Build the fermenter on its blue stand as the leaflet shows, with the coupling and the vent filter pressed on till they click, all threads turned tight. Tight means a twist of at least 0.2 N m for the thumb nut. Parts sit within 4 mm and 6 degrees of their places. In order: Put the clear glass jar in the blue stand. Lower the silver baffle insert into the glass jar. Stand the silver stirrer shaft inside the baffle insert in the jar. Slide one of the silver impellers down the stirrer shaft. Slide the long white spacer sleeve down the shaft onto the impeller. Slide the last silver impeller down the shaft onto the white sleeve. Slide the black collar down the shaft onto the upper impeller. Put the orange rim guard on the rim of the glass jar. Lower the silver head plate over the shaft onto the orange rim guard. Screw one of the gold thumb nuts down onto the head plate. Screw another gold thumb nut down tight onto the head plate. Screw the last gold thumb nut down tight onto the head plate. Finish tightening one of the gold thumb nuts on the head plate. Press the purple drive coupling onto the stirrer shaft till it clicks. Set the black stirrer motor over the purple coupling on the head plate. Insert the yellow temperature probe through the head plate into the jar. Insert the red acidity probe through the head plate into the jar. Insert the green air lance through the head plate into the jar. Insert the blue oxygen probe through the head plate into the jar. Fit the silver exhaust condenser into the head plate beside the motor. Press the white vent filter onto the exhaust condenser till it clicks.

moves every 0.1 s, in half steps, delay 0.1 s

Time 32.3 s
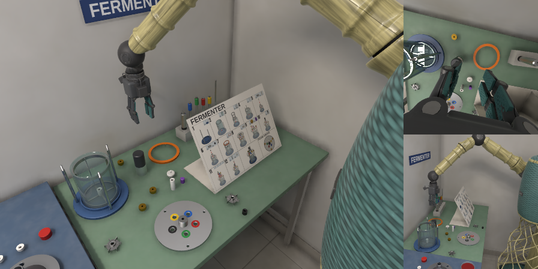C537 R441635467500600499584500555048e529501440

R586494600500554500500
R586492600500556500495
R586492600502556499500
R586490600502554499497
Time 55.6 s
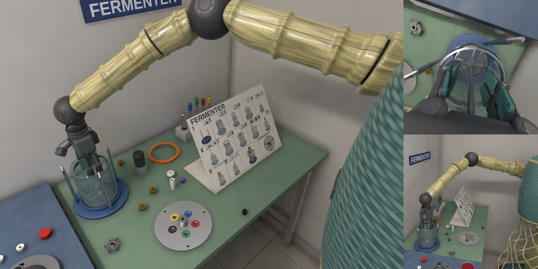C537 R399660419501600500435501576054e502540427

R513396500500508500500
R524396504500514500500e536420513
R536414504500520500497e539428519
R544446507499524498500e538440517
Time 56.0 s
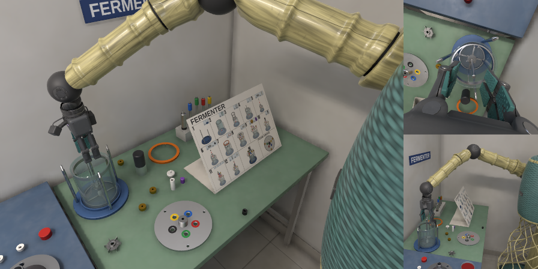C537 R402638419500600500439500579054e508524429

R554488509499530498500
R565524510499536498500
R577552511498544501497
R588568514498550501500
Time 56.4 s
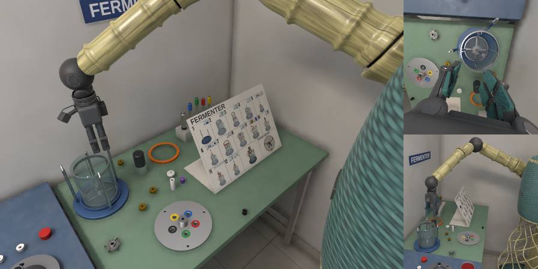C537 R414634421501600500458500591051e515513432

R595576515500552500500
R597580514499552498500
R594580513499552498496
R594580513500554500500e497496495
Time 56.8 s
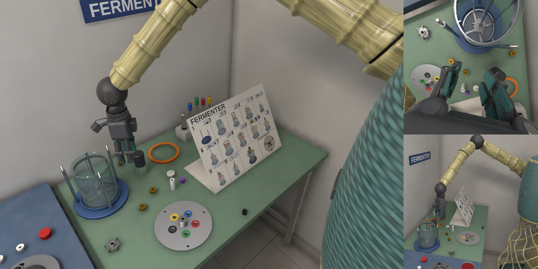C537 R434650424500600500496500600048e519508433

R594578513502552499500
R589576513500550500500
R580568511500546500500
R565554510499536498500
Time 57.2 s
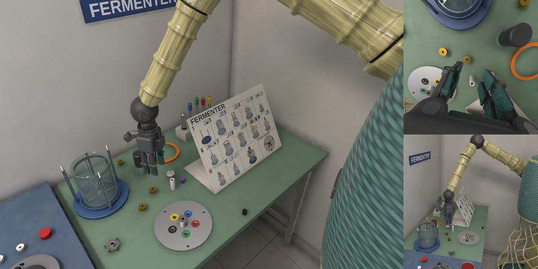C537 R454667427500600500534500594044e517507431

R546536506499526498497
R527524504502516499500
R514510502502508499500
R504502498
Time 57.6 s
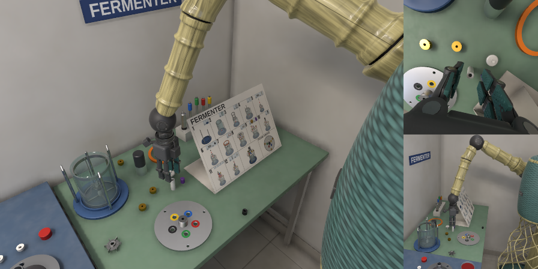C537 R464676429500600500554500584041e515509429

hold
hold
hold
hold
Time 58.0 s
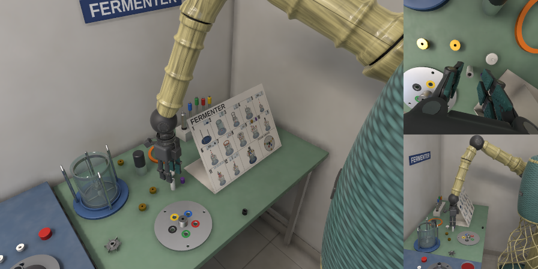C537 R465676429501600500554500584041e514509428

hold
hold
R504520496500500500495
R507540492500500500488
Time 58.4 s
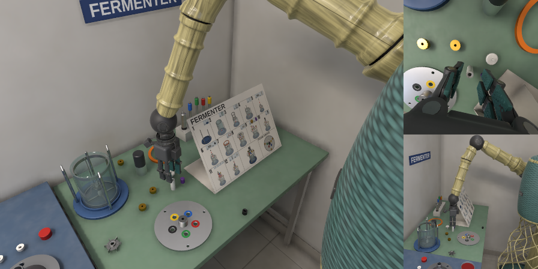C537 R465677429501600500554500584041e514509428

R506544495
R502534499
R500518500
hold
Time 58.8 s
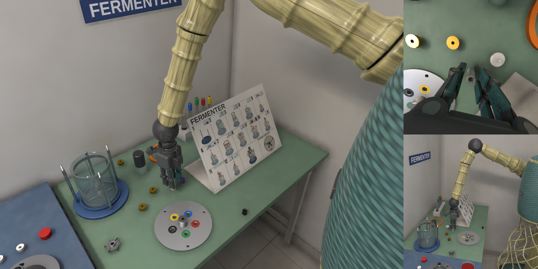C537 R466685428501600500554500584029e511515428

hold
R500500500500500500470
hold
hold
hold
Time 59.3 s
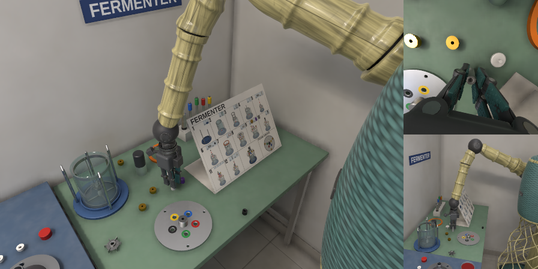C537 R466685428501600500554500584013e511516428

hold
hold
R496478497
R487454497
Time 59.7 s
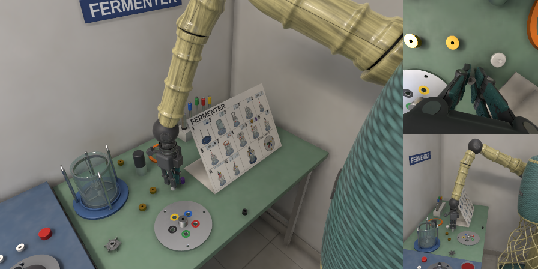C537 R466685428501600500554500584013e511516428

R468432494e523458502
R446418491e523458502
R425412489e517462494
R412410486500502500500e511470490
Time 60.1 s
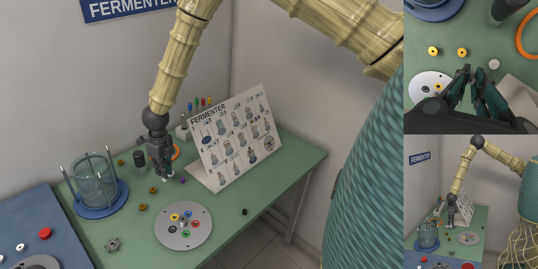C537 R459672427501600500554500584013e514508427

R409412483
R408410486
R410412485500502500500
R408410486
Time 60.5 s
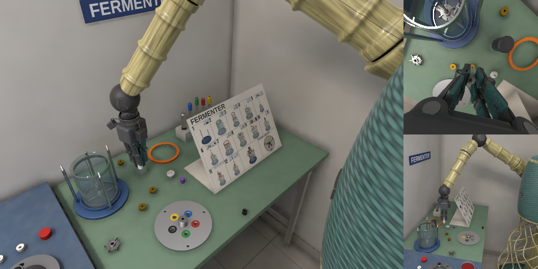C537 R438650424501600500555499583013e516502424

R407412484
R407414484499502503500
R407418484e481512480
R408424486500502500500
